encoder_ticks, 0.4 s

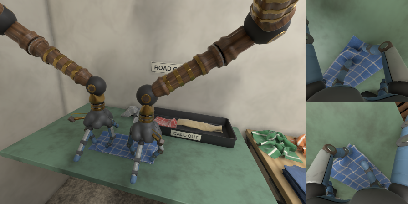R joints 22 81 -133 111 62 -55 10, 472 -46 19, 0 0 -100, -3 100 0, 43, tips 0 -32 178, 144 0 160, -1 31 178, -145 0 158. L joints 44 78 -132 113 58 -59 -12, 496 186 20, 0 1 -100, 9 100 1, 52, tips 0 36 179, 146 0 157, -1 -35 179, -145 0 159. Torso joints 478. Base. Camera -42 -196 485, 90 22 -36, 26 -96 6
2295,2967,536,3306,2751,1420,2158,43,0,-32,178,144,0,160,-1,31,178,-145,0,158,2550,2935,551,3337,2707,1372,1911,52,0,36,179,146,0,157,-1,-35,179,-145,0,159,478,0,0,2048

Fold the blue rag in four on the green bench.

2298,2958,531,3327,2728,1408,2184,44,0,-32,179,147,0,156,0,32,179,-146,0,157,2561,2930,539,3360,2684,1365,1931,56,0,39,180,146,0,157,0,-37,180,-147,0,157,477,0,0,2048
